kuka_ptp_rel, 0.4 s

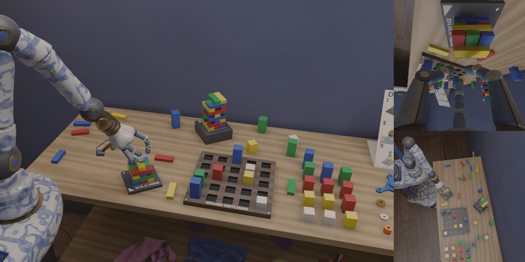R joints 3 13 -38 141 15 -5 -59, 361 -295 128, 32 -46 -83, 95 16 28, 24, tips 0 -20 147, 18 10 146, -18 10 146. Torso joints 525. Base. Camera -642 -711 915, 82 18 -54, 22 -98 0

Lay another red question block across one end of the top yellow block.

PTP_REL {A1 -2.19, A2 -0.53, A3 -1.82, A4 -0.32, A5 0.29, A6 0.95, A7 -0.68}
GRIP(36.1)
SET_thumb({thumb_x 0.0, thumb_y -8.3, thumb_z -0.1})
SET_index({index_x 7.2, index_y 4.2, index_z -0.1})
SET_middle({middle_x -7.2, middle_y 4.4, middle_z -0.1})
